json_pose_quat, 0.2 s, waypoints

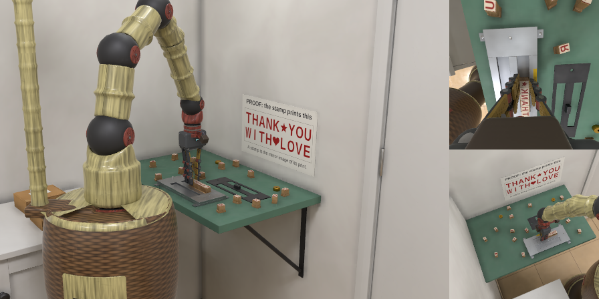R 519 -166 43, -1 0 -100, 65 -76 0, 21. Camera -1448 -416 723, 96 7 -28, 7 -100 1
{"arm": {"position": [0.519, -0.166, 0.043], "rotation": [0.000, 0.938, 0.347, -0.003], "gripper": 0.021}}

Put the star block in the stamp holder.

{"arm": {"position": [0.518, -0.165, 0.043], "rotation": [-0.002, 0.938, 0.347, -0.001], "gripper": 0.034}}
